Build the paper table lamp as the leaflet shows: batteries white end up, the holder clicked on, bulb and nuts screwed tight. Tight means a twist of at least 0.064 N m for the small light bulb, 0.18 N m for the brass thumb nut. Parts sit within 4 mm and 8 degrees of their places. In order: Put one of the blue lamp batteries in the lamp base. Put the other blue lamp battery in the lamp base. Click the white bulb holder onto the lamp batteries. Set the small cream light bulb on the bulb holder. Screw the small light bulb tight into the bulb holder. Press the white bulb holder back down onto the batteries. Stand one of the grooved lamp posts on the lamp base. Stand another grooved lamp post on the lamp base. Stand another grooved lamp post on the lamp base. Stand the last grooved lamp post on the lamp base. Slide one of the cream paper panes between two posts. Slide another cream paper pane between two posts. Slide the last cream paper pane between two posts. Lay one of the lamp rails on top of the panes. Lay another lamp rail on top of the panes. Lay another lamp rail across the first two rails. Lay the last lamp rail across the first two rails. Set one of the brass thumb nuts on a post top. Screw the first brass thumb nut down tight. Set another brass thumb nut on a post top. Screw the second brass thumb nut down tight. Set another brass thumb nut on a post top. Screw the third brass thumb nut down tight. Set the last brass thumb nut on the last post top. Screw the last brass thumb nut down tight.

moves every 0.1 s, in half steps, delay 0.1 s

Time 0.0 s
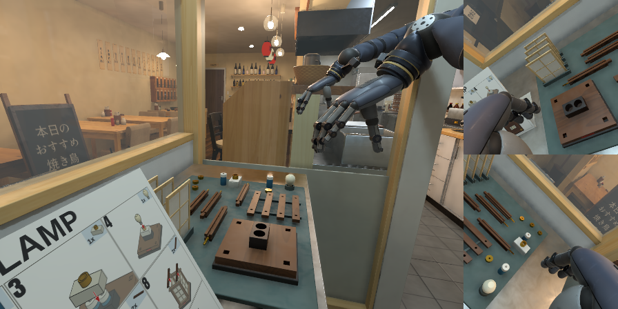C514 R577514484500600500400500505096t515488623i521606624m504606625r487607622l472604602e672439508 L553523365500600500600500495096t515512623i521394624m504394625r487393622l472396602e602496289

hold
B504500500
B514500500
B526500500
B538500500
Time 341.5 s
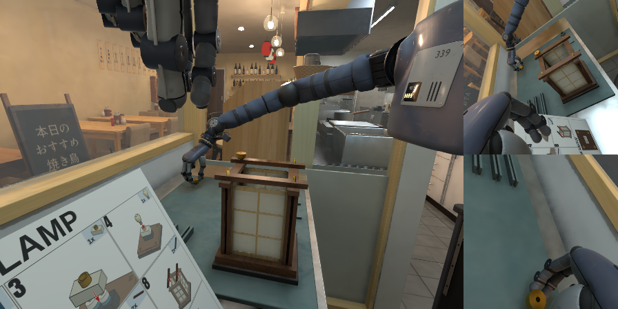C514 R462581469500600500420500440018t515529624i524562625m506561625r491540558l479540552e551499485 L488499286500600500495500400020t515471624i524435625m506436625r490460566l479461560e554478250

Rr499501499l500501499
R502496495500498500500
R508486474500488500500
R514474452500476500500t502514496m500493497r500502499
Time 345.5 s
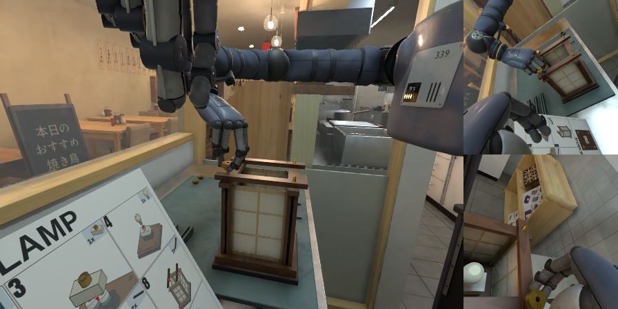C514 R495533364500600499572500431018t516529624i524562626m506561625r490543556l478541551e526479437 L488499286500600500495500400020t515471624i524435625m506436625r490460566l479461560e554479250

R500508500t500514496
R500506500
hold
Rt500516495m500493497
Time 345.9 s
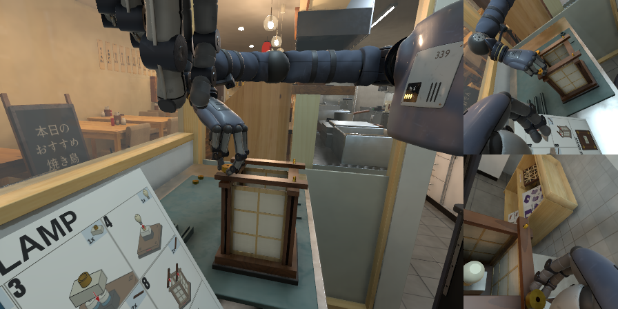C514 R495535364500600499572500431017t515529624i524562625m506561625r490543556l478541551e526480437 L488499286500600500495500400020t515471624i524435625m506436625r490460566l479461560e554479250

Rt501518495i498490497m500492497
R499502503500502500500t501519494i498489496m500492496
R501502502500516500500t501518495i499490497
R501502502500532500500t501517495m499493497e502490534
R499502503500550500500t502516495i499491497
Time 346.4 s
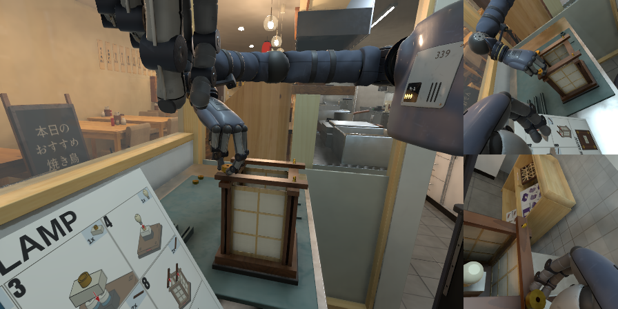C514 R495535364500600499568500427017t514529624i524562625m507561625r490543556l478541551e526480439 L488499286500600500495500400020t515471624i524435625m506436625r490460566l479461560e554479250

R499502503500568500500t502516496
R501502502500582500500i498492498e518466571
R501502502500590500500t503515496m500493498
R503502501500584500500e519428538
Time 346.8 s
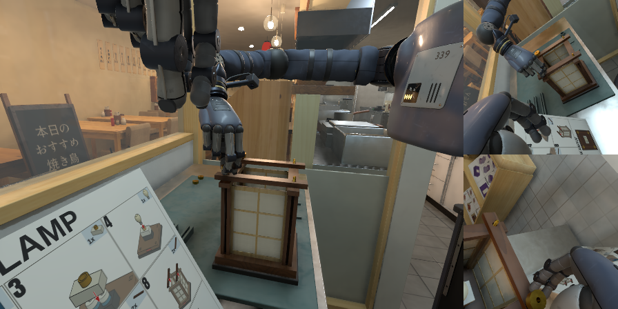C514 R494535364499600500526501403017t514529624i525561625m506561625r490543556l478541551e529475451 L488499286500600500495500400020t515471624i524435625m506436625r490460566l479461560e554479250

R503502501498570501500e516416511
R500502500498564501500
R500502500500556500500e516404462
R502502499500546500500
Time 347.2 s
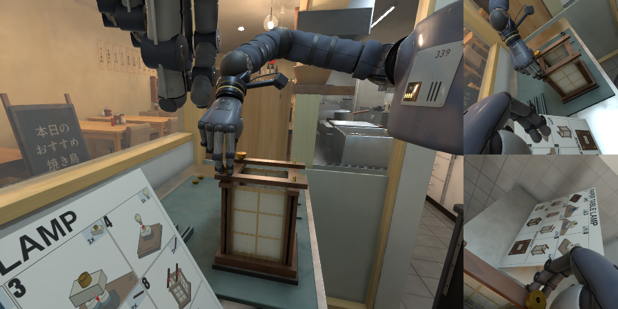C514 R495535364499600500470500405018t514529624i524561626m506561625r490543556l478541551e532457454 L488499286500600500495500400020t515471624i524435625m506436625r490460566l479461560e554478250

R500502500500542500500
R501502502500540500500e522428436
R503504501501538497500e514462457
R503504501501550497500e495508494
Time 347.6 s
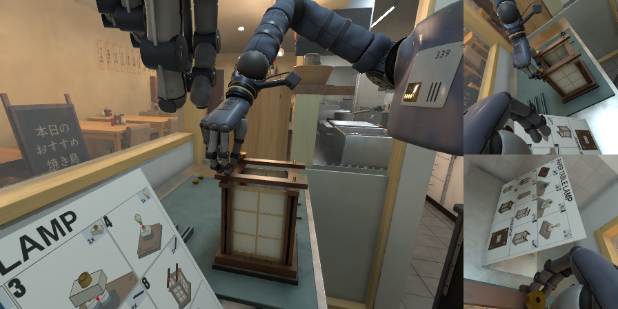C514 R495535364499600500441499420018t514529624i524561626m506561625r490543556l478541551e537439442 L488499286500600500495500400020t515471624i524435625m506436625r490460566l479461560e554479250

R500504500502568499500e477550521
R498504501501580502500e467574519
R498504501501590502500e463586497
R497502499500600500500e470566461
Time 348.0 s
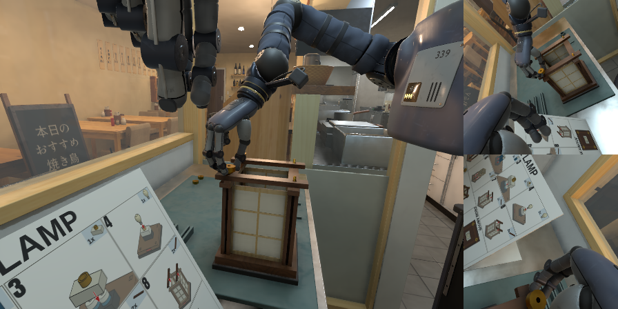C514 R495535364500600500410500456018t514529624i524561626m506561625r490543556l478541551e533446443 L488498287500600500495500400020t515471624i524435625m506436625r490460566l479461560e554479250

R499504498500602500500
R503504497502602499500t504515496m500494497e489518415
R503502497501602497500e488540418
R501502497501602497500e482586436
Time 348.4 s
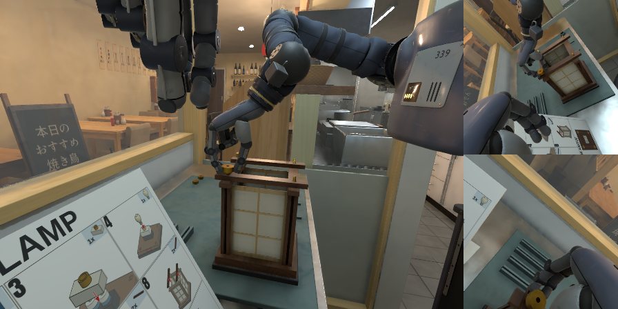C514 R495535364499600500404500529018t514529624i524561626m506561625r490543556l478541551e529455431 L488499286500600500495500400020t515471624i524435625m506436625r490460566l479461560e554479250

R500502500501602497500e485614446
R501504502501602497500e495594441
R503504501501602497500e506550434
R504502498501596497500e511506432
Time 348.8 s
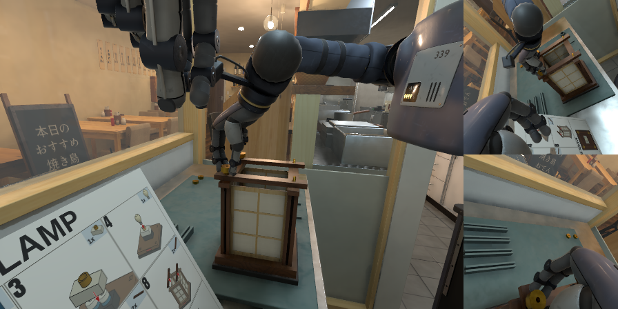C514 R494535364500600499452500588018t515529624i524561626m506561625r490543556l478541551e526474418 L488499287500600500495500400020t515471624i524435625m506436625r490460566l479461560e554479250

R504502498501580497500e512488444
R502502499501558497500e511492460
R501502502499532498500
hold
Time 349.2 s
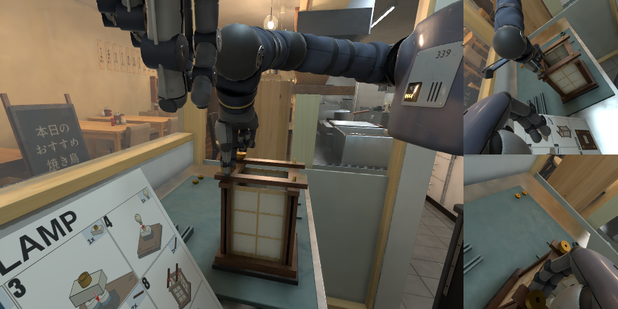C514 R495535364500600500510500600018t515529624i524561626m506561625r490543556l478541551e529473407 L488499286500600500495500400020t515471624i524435625m506436625r490460566l479461560e554478250

R502502499
hold
Rt502511497i499494498m500496498
Rt501503499i500498499m500499499
Rt500499500i500501500m500501500
Rt500498500i500502500m500502500
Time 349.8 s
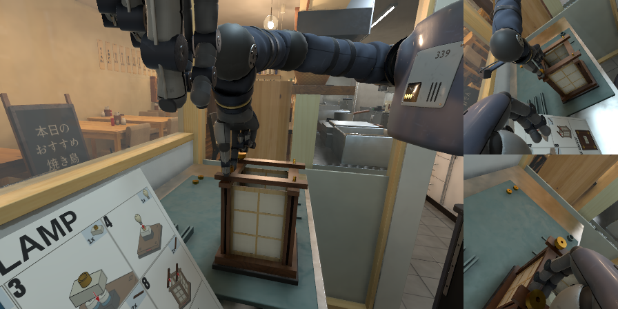C514 R495535364500600500514500599019t515528624i525562626m506562625r490543556l478541551e529474406 L488499286500600500495500400020t515471624i524435625m506436625r490460566l479461560e554479250

R500502500t500497500i500503500m500503500
Rt500496500i500505500m500505500
Ri499506500m500505500r500499502l501498503
Rt500499500i499504500r500498506l500498505
Rr500499504l500499504
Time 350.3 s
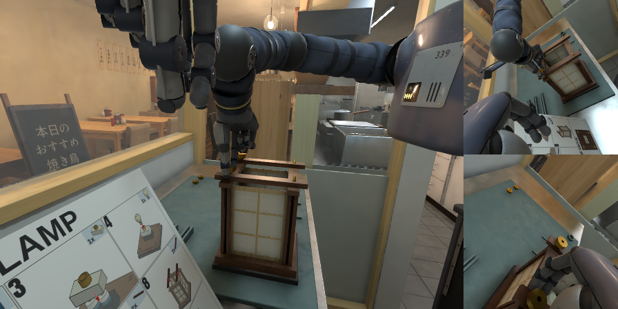C514 R495535364500600500514500599029t515524624i524568626m506567625r490543556l479541552e529474406 L488499286500600500495500400020t515471624i524435625m506436625r490460566l479461560e554479250

Rr500497504l500500502
R501500502500496500500r500498504l500500502
R501500502500482500500
R501500502500464500500e495498522
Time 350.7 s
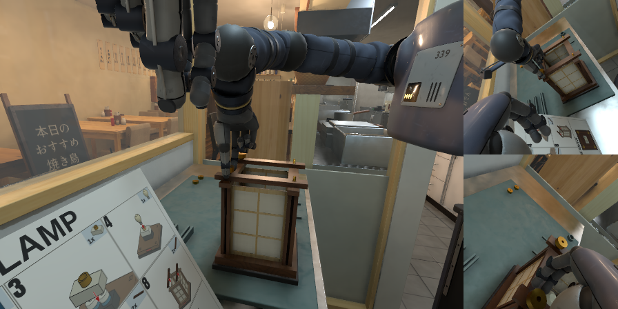C514 R495535364500600500513500599030t515524624i524570626m506569625r490539563l478540556e529474407 L488499286500600500495500400020t515471624i524435625m506436625r490460566l479461560e554479250

R501500502500434500500r500501501l501500502e490504542
R501500502500408500500r500501501e488504556
R500498500500398500500r500501501e489502568
R500498500500398500500r500500501l500500501e491506578
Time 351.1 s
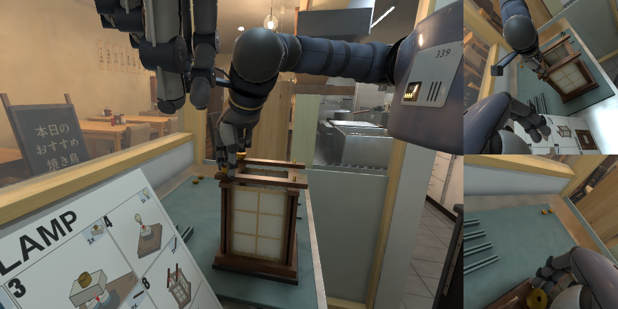C514 R495535364501600500465500594030t515524624i524570626m506569625r490540565l479539558e527474415 L488499286500600500495500400020t515471624i524435625m506436625r490460566l479461560e554479250

R500500500500398500500
R503500501500398500500
R503498501500396500500
R501500502498396501500e512488595
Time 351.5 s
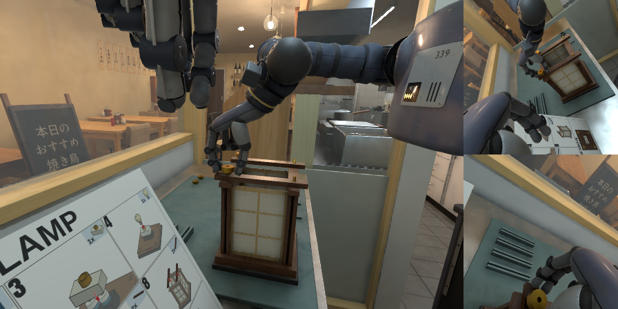C514 R495535364500600501409500541030t515524624i524570626m506569625r490540566l479539559e526473432 L488499286500600500495500400020t515471624i524435625m506436625r490460566l479461560e554479250

R499500503497398499500
R501500502499400498500e520498583
R501500502500406500500
R498498501498412501500
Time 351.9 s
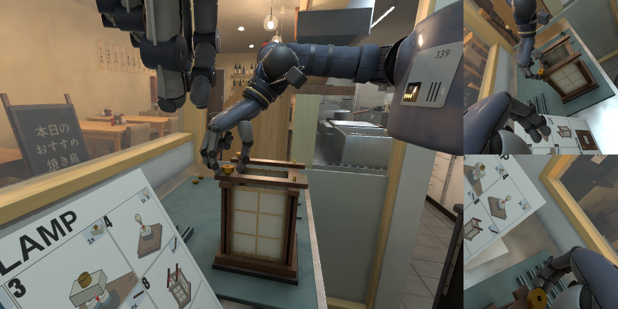C514 R495535364500600501407501464030t515524624i524570626m506569625r490540566l479539559e529471452 L488499286500600500495500400020t515471624i524435625m506436625r490460566l479461560e554478250

R498500501497418499500e513498534
R498500501499426498500
R497498499499432498500
R497498499497432499500
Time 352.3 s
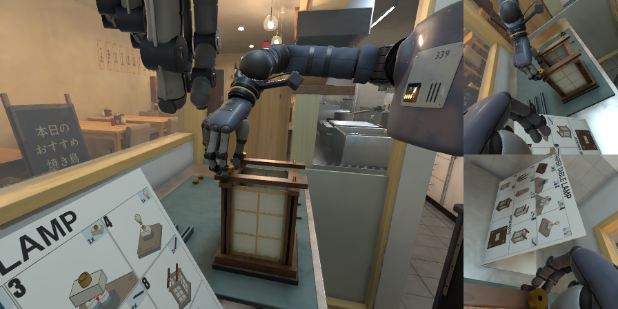C514 R495535364499600501446501416030t515524624i524570626m506569625r490540566l479539559e532471460 L488499286500600500495500400020t515471624i524435625m506436625r490460566l479461560e554479250

R498500501497430499500e495564494 Le499500498
R498500501499428498500e495586478
R498502501500418500500
R500502500500408500500
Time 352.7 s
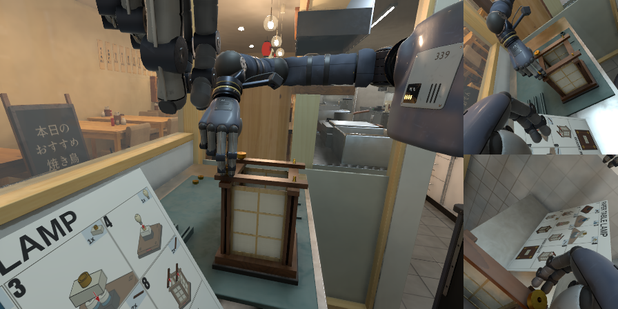C514 R495534364500600500496500400030t515524624i524570626m506569625r490540566l479539559e531484458 L488499286500600500495500400020t515471624i524435625m506436625r490460566l479461560e554478250

R502500499500400500500
R501498497501396502500
R501500497501396502500e483478387
R500500500503396501500
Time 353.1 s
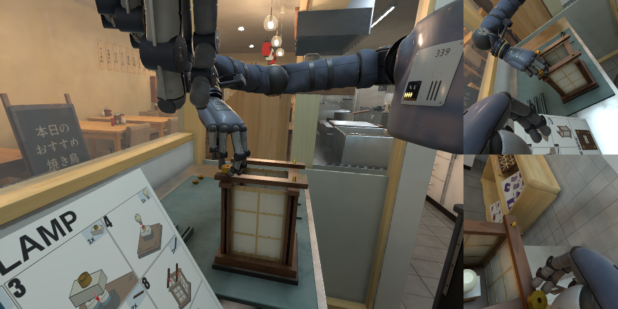C514 R495535364500600499565499424030t515524624i524570626m506569625r490540566l479539559e527489440 L488499286500600500495500400020t515471624i524435625m506436625r490460566l479461560e555478249

R499498503503396501500e501462375
R500498500503396501500
R500496500502408504500e515470401
R500498500503426503500e516462427
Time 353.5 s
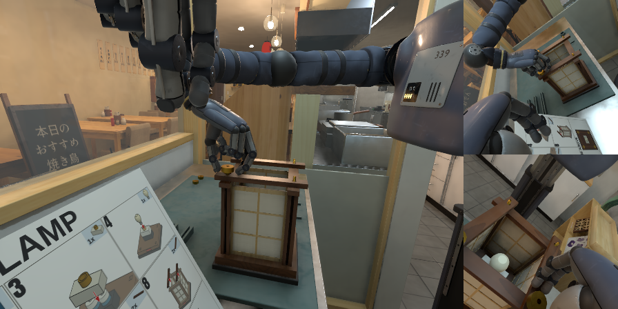C514 R495535364501600499600499493030t515524624i524570626m506569625r490540566l479539559e527483414 L488499286500600500495500400020t515471624i524435625m506436625r490460566l479461560e554478250

R497498503503454503500
R497498503501482502500e506484480 Le499500498
hold
hold
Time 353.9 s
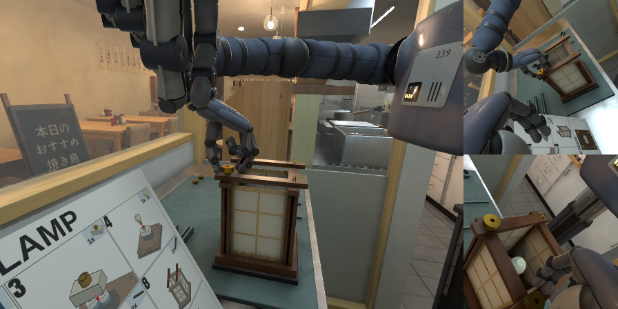C514 R495535364500600499596500529030t515524624i524570626m506569625r490540566l479539559e529477404 L488499286500600500495500400020t515471624i524435625m506436625r490460566l479461560e554478250

Rt500502500i500497500m500499501
Rt500505500i500494500m500496501
Rt500505500i500494500m500495500
Rt500505500i500493500m500494500
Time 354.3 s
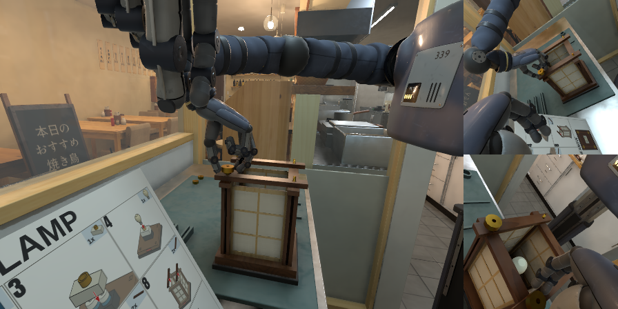C514 R495534364500600499596500529026t515526624i524567626m506568626r490540566l479539559e530477404 L488499286500600500495500400020t515471624i524435625m506436625r490460566l479461560e554478250

Rt500505500i500494500m500494500
Rt500501499i500498499m500499499
Rt500507498i499497498m500498498r500501499
Rt501513496i499495498m500496497r500500497l500500497
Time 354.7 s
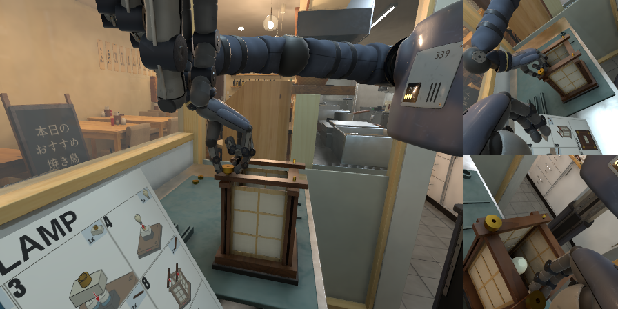C514 R495534364500600500596500529020t515528625i524562626m506563626r490540566l479539559e530477404 L488499286500600500495500400020t515471624i524435625m506436625r490460566l479461560e554478250

Rt501516496i499493498m500494498l501500497
R503500501500510500500t501514496r500500497
R503498501500526500500i498492498m499493498r500500497l501501498
R500500500500546500500r500500497l500500498e488512538
